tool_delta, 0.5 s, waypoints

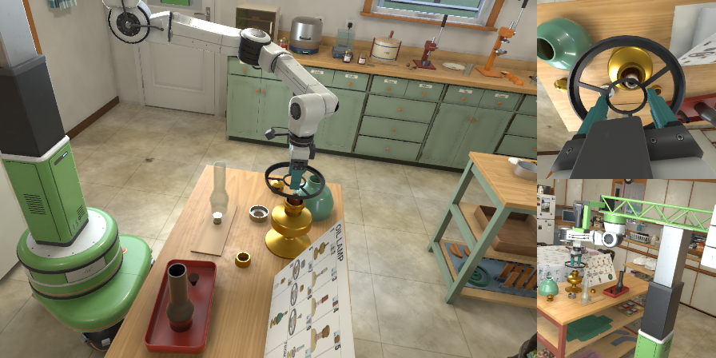R 131 583 875, -1 100 1, -1 1 -100, 71. Base. Camera 840, 5 56 83, 100 -9 0

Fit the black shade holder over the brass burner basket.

R509513555500501500490 B500500500
